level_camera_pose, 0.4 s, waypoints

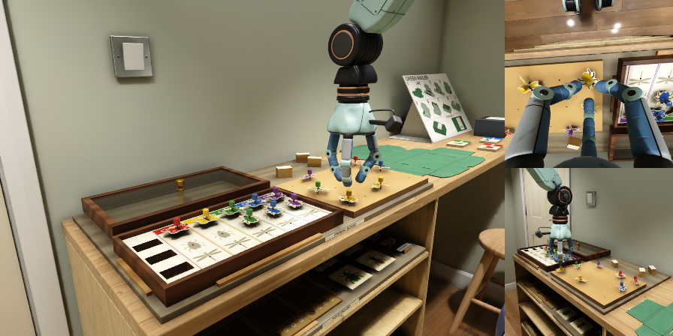R 191 207 667, 0 100 -1, -99 0 -10, 25, tips 0 -21 147, 18 10 147, -18 10 147. Base. Camera 291, -1 27 96, 100 3 0
R548552417500600499401500490025t500500500i500500500m500500500 B500500500

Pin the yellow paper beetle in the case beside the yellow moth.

R548558417500600499401500490026i500500501
